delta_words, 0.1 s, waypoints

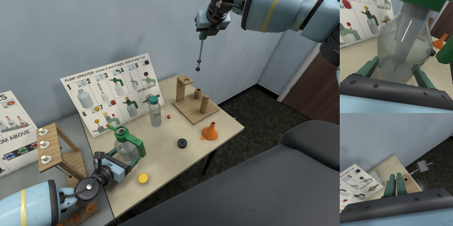R 139 236 655, -11 77 63, 98 0 18, 6. L -175 579 302, 42 36 83, 90 -1 -45, 91. Base. Head -24 47. Camera 1383, 0 74 68, 100 0 0

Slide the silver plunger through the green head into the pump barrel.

R left 29 up 34 near 33 tipnear 1 ccw 4 close 6 L left 1 close 7 B500501500 E504500
